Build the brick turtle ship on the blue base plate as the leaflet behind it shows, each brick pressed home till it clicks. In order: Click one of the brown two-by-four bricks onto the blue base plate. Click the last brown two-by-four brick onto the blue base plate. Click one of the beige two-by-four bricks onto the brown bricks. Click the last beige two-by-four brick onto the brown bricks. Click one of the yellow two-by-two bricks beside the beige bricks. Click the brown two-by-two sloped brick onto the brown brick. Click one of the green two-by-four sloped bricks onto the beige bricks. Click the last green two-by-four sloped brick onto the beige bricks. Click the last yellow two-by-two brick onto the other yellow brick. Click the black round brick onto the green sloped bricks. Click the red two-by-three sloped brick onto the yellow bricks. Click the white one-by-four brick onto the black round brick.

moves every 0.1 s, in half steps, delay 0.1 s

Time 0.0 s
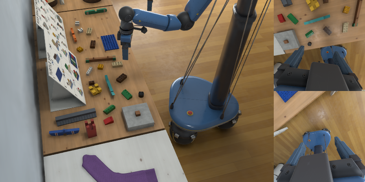C547 R523758683500600500511500599094e599725694 L488753558500600500511500599094e563716578

hold
B501500501
B504501504
R500500500 B509503508
B514504511
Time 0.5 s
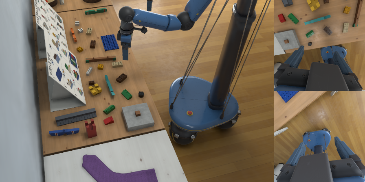C547 R522758682500600500510500599094e598725694 L488753556500600500511500599094e562716577

B518505514
B521506518
B524507521
B527508523
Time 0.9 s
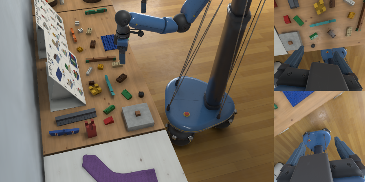C547 R511758675500600500506500600094e588725691 L483753548500600500506500600094e558716573

B530509525
B532509528
B533510529
B534511530
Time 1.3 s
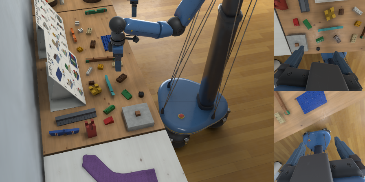C547 R495758662500600500497500600094e570725685 L478753534500600500497500600094e550716565

B535511530
B535510530
B534510529
B533510528
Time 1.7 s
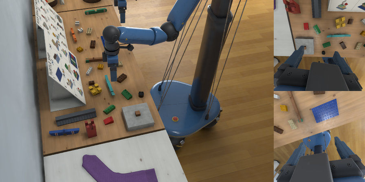C547 R477758646500600500488500599094e550725675 L472753516500600500488500599094e541716554

B531509527
L502498500 B529509526
B527508523
B524507520
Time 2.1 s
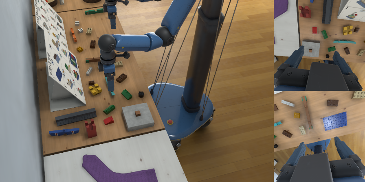C547 R463758631500600500480500598094e533725666 L469753501500600500480500598094e534716544

B520506518
B516505515
B513503511
B509502507
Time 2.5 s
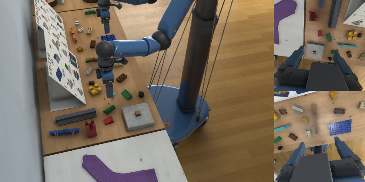C547 R455759620500600500475500597094e522725658 L467753491500600500475500597094e530716537

hold
hold
hold
hold
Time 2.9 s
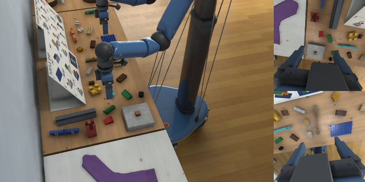C547 R454758619500600500474500597094e520725656 L467753489500600500474500597094e529716536

hold
hold
R498502498
R505508491500496500500
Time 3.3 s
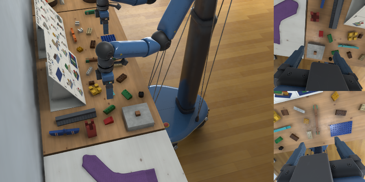C547 R454758619500600500474500597094e520725657 L468753489500600500474500597094e529716536

R513516480500492500500
R521528464500486500500
R529540451500480500460
R534550440500476500460
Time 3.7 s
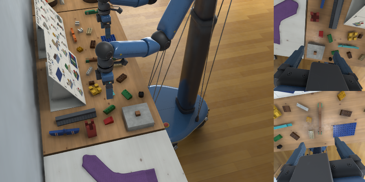C547 R457763613500600500466500594094e521725656 L467753490500600500474500597094e529716536

R535554432500474500460
R536556430500472500500
R538556430498472500460
R538554430498472500466
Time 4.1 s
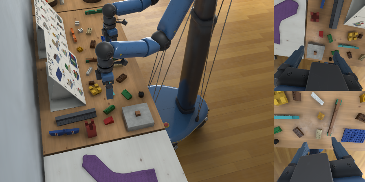C547 R465776598500600501447499585068e522725653 L467753489500600500474500597094e529716536

R538554430498472500500
R538556428498472500500
R536556430498474500500
R533550438498476500500
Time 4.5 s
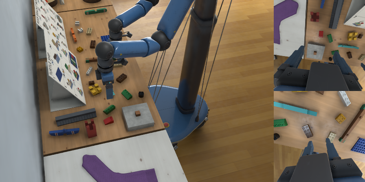C547 R474789582500600501430500572042e521724647 L467753489500600500474500597094e529716536

R527544447498480500500
R519536464500486500500
R511526481500492500500
R503514492
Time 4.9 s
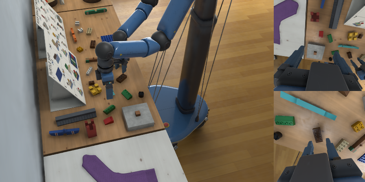C547 R479798572500600501421499562042e520721639 L467753489500600500474500597094e529716536

R500504498
hold
hold
hold
R502514500
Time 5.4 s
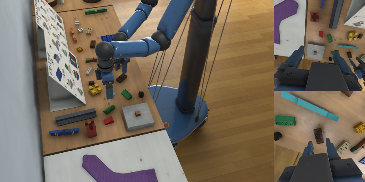C547 R480800571500600500421500561042e519721638 L467753489500600500474500597094e529716536

R504532501
R502546500498498500500
R502550500
R502546500
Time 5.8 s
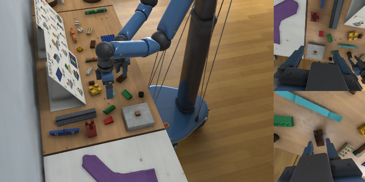C547 R480806571500600500421500561042e518720636 L467753489500600500474500597094e529716536

R500536500
R500520500
hold
hold
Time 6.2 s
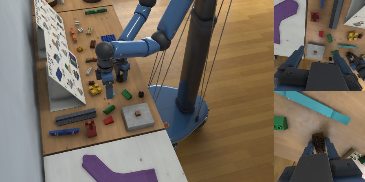C547 R480814571500600500420500561042e516718633 L467753489500600500474500597094e529716536

R500498502500500500460
R500498502500500500460
R500500500500500500460
hold
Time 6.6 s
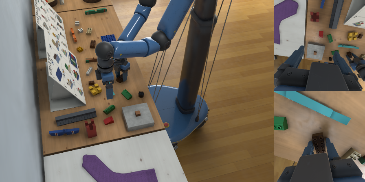C547 R480814572500600500420500561035e516718633 L467753489500600500474500597094e529716536

R500500500500500500469
hold
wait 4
R500484500
R500468500
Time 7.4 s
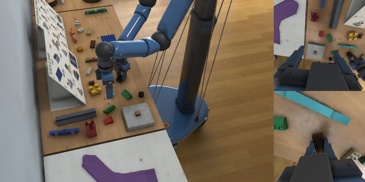C547 R480814572500600500420500561030e516718633 L467753489500600500474500597094e529716536

R499448506500498500500
R498436516500494500500
R490442543500486500500
R482458574500478500500
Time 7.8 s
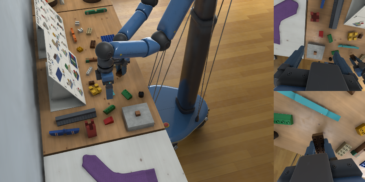C547 R479802574500600499418501558030e519721639 L467753489500600500474500597094e529716536

R478478592500472500500
R475494598502468500500
R475500599502468500500
R475500599502468500500
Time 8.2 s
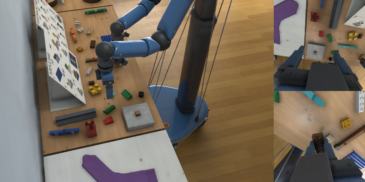C547 R474797594501600499408501538030e525725653 L467753490500600500474500597094e529716536

R475500599502468502500
R475500599500468502500
R477502598500468500500
R476502600502468500500
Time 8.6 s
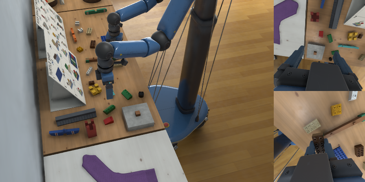C547 R468797616501600499401501515030e532727662 L467753489500600500474500597094e529716536

R475500599502468502500
R473500599502468502500
R475506599502468500500
R475514594502470500500
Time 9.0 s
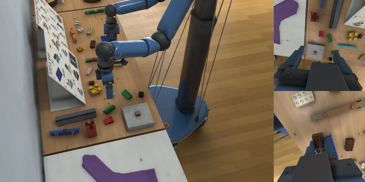C547 R463798638500600499401500490030e537727666 L467753489500600500474500597094e529716536

R480534572502476502500
R485550548502484502500
R493548525502492500500
R497536508
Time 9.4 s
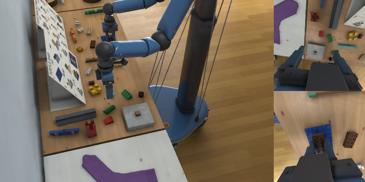C547 R459806653500600499403500474030e536727666 L467753489500600500474500597094e529716536

R500518500
hold
hold
hold
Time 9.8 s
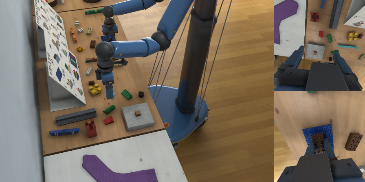C547 R459809653500600500404500474030e534727665 L467753489500600500474500597094e529716536

hold
R500504500
R500508500
R498508500
hold
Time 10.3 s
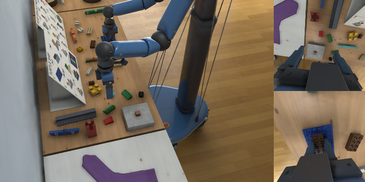C547 R459810653500600500403500474030e534727665 L467753489500600500474500597094e529716536

R500504500
R502506500
R500508500
R500512500
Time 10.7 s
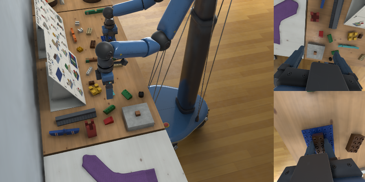C547 R459811653500600500403500474030e533727665 L467753489500600500474500597094e529716536

R500522500
R500530500
R502526500
hold
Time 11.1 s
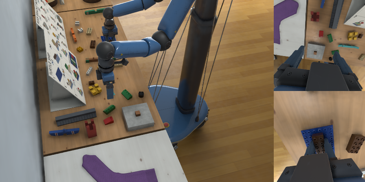C547 R459812653500600500403500474030e532727665 L468753489500600500474500597094e529716536

hold
R502512500
R502502500500500500511
R502500500
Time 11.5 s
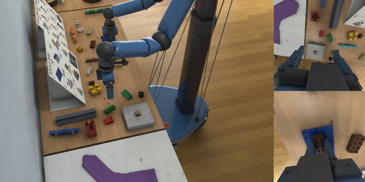C547 R459812653500600500403500474030e533727665 L468753489500600500474500597094e529716536

hold
hold
hold
hold
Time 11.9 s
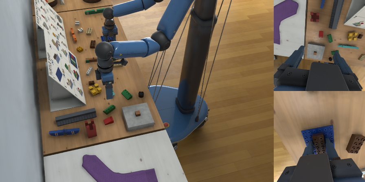C547 R459813653500600500403500474041e533727665 L467753489500600500474500597094e529716536

hold
R498500500
hold
hold
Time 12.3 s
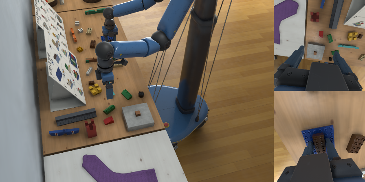C547 R459812653500600500403500474041e533727665 L467753489500600500474500597094e529716536

hold
hold
R500486500
R500468500
